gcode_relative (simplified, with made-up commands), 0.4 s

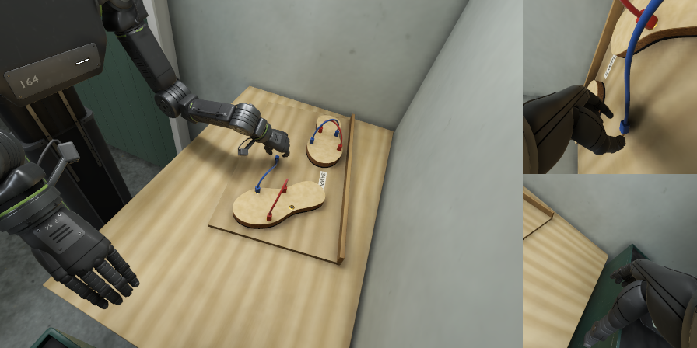R 522 -225 246, 0 0 -100, 100 0 0, 81, tips 13 -10 103, 18 89 104, 3 90 105, -11 90 102, -24 88 86. L 531 329 48, -15 42 -90, -94 -34 0, 20, tips 13 -16 104, 13 -61 105, 5 -37 62, -8 -33 55, -18 -33 50. Base. Camera 774 -258 638, -30 60 -74, 85 52 7

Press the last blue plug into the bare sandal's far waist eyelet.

T2 G91 G1 X-0.3 Y0.2 Z-14.7 A-0.6 B-0.2 C2.1 S11.0
T2 M100 (thumb) 0.1 -2.6 0.0
T2 M100 (index) 0.1 5.2 0.1
